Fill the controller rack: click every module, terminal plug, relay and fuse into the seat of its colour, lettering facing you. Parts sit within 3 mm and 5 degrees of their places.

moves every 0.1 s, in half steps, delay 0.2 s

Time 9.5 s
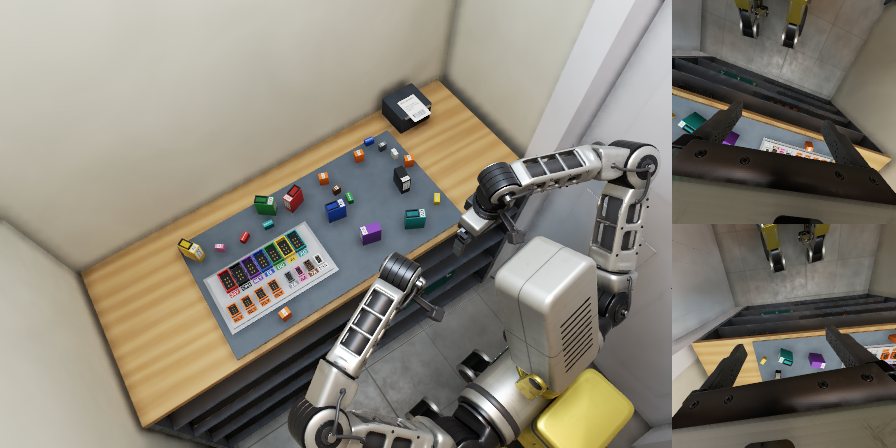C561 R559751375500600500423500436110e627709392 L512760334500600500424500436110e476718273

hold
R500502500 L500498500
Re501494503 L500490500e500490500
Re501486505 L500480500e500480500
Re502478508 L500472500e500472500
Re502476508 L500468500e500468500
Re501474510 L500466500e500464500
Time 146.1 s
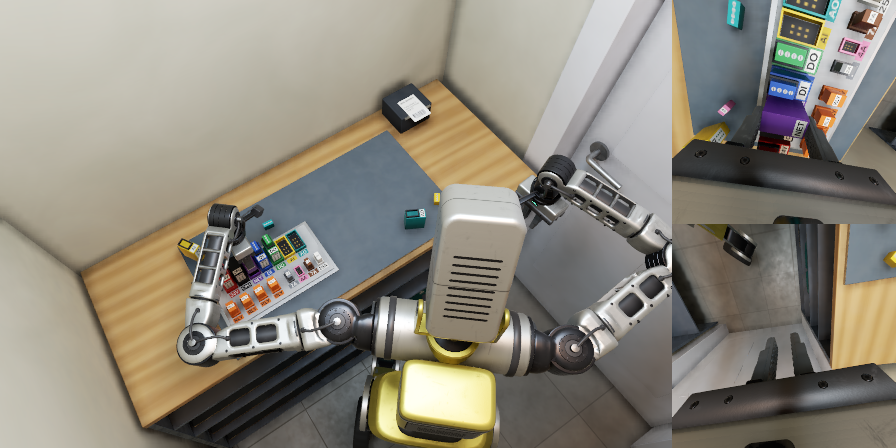C561 R600783401500600500439500579020e653740353 L416801388500600500554500416055e409756317

L500500500
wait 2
L500504500
L500510500
L498516499
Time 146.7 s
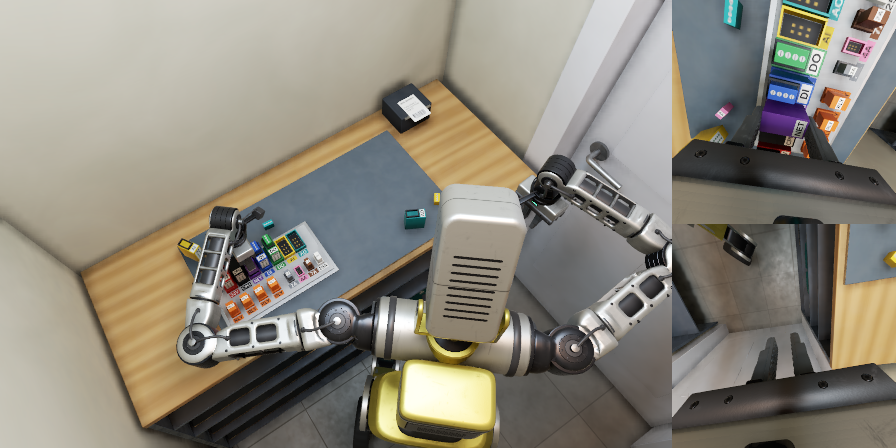C561 R600783401500600500439500579020e653740353 L416803388500600500554500416055e409756317

L498522499
L500526500
L501530498
L498536499e501508498
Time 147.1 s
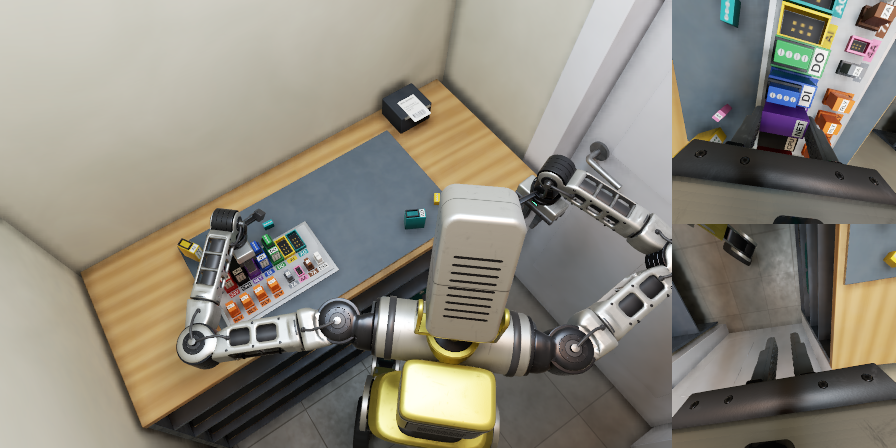C561 R600783401500600500439500579020e653740353 L416806388500600500554500416055e409756316

L498540499
L498544499
L498540499
L498520499
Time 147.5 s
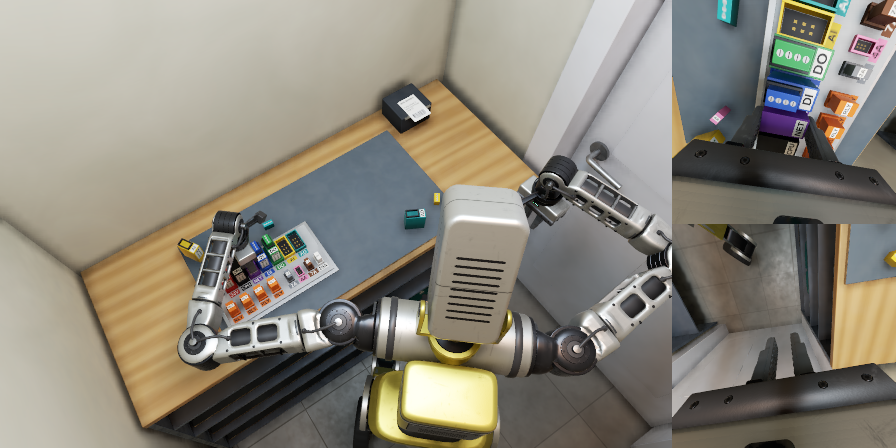C561 R601783400500600500439500579020e653739353 L416808388499600501554501416055e409757316

L499504497
L499498497
hold
hold
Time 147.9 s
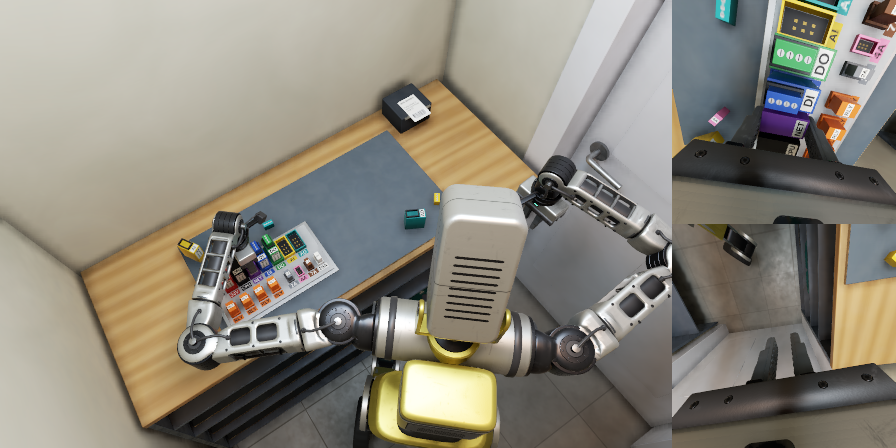C561 R600783401500600500439500580020e653740353 L416809388499600501554501416055e409757316

hold
L501498498499500497510
hold
hold
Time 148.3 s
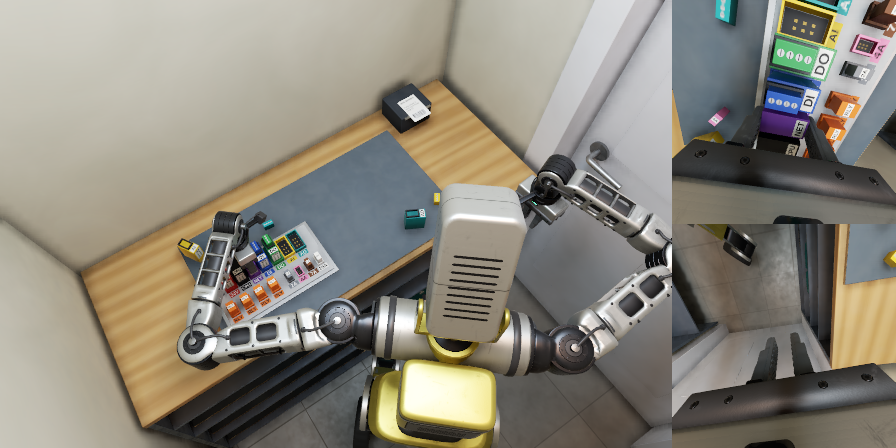C561 R600783401500600500439500579020e653740353 L416809388500600501554501416055e409757316

L500500500
hold
hold
L500476500
L497454501
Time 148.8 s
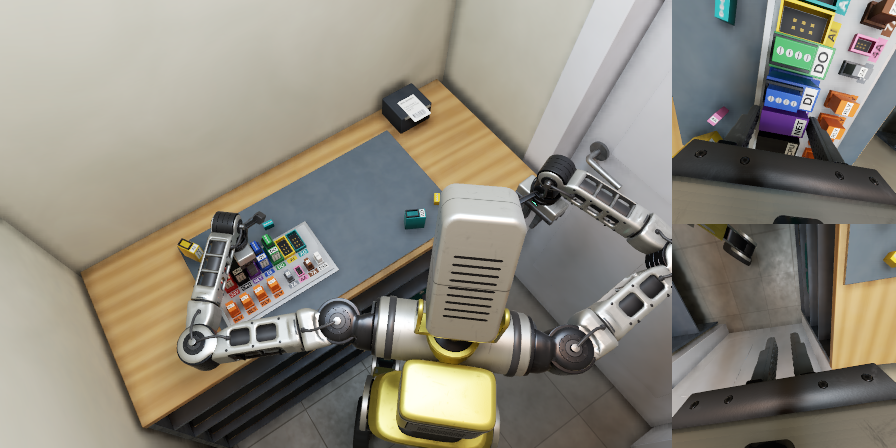C561 R600783401500600500439500579020e653740353 L416809388501600500554500416065e410757316

L485444505499496502500
L468446511499488502505
L437454521500476500500e497496528
L409464528500466500500e498498536
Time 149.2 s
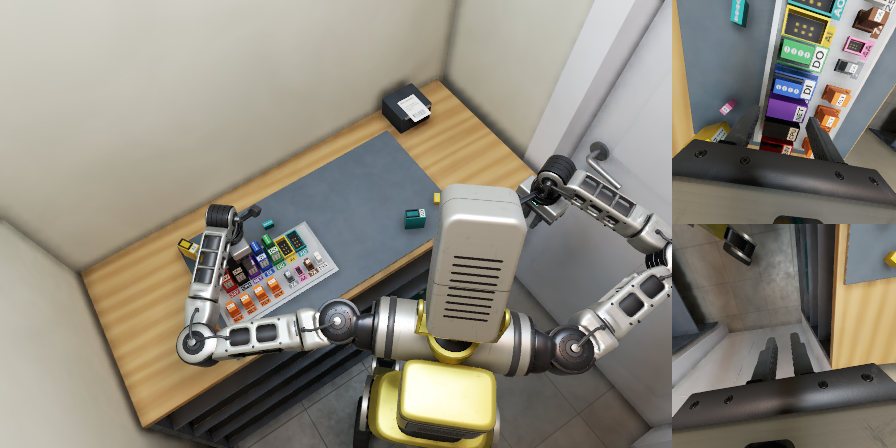C561 R600783401500600500439500579020e653740353 L413799389500600500556500417066e409756317

L390478533500460500500
L386492535500458500500
L390504533499458502500
L398512531501462503500
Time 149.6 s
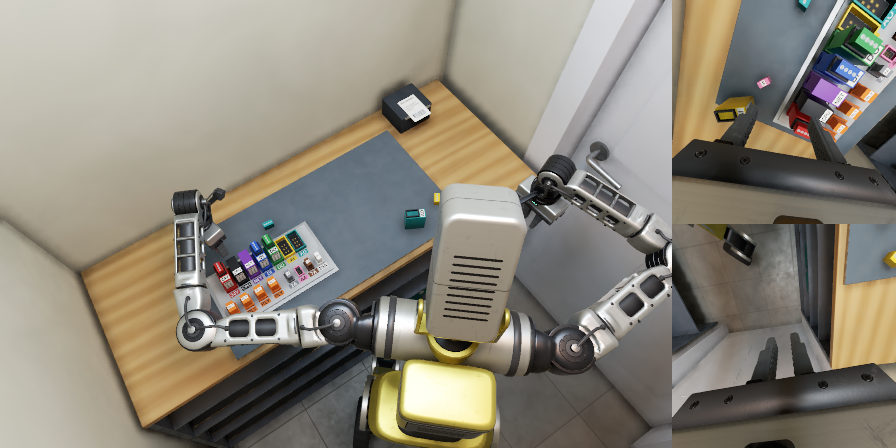C561 R600783401500600500439500579020e653739353 L394792394501600500575499434070e409754324

L420520522501470503500
L444524516501480503500
L472526509501490503500
L489526503
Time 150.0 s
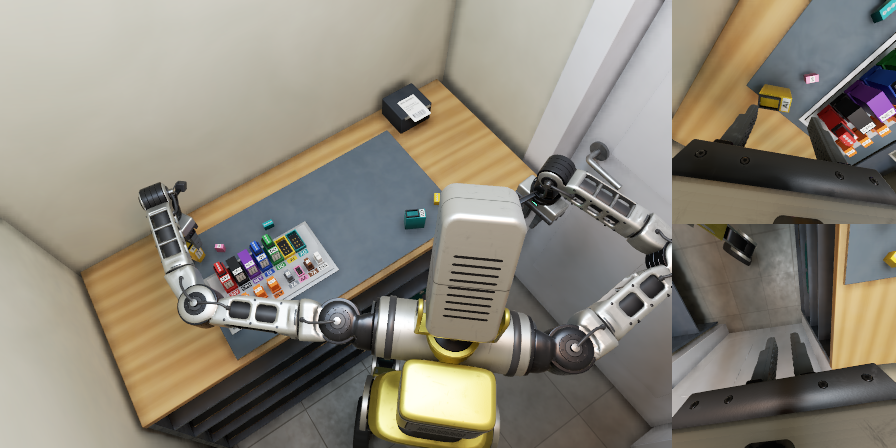C561 R600783401500600500439500579020e653739353 L375795400501600500589499455070e409750336

L497524501
L498520499
L500512500
hold
